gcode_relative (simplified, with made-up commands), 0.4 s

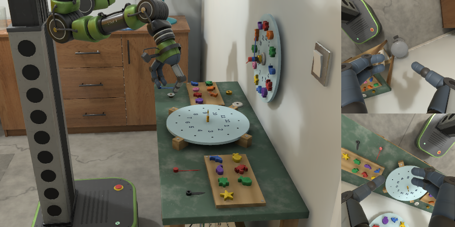R 362 -440 237, 0 0 -100, -53 85 0, 52, tips 0 -35 132, 12 34 133, -12 34 133. L 366 436 236, 0 0 -100, 54 84 0, 52, tips 0 35 132, 12 -34 133, -12 -34 133. Base. Camera 262 -1599 728, 8 89 -44, 100 -10 -1

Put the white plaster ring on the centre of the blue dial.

T1 G91 G1 X-0.4 Y2.9 Z1.3 A-0.2 B0.0 C0.0 S51.7
T2 G91 G1 X-0.4 Y2.9 Z-1.1 A-0.2 B0.0 C0.0 S51.9
M100 (base) 2.7 -32.8 -0.2
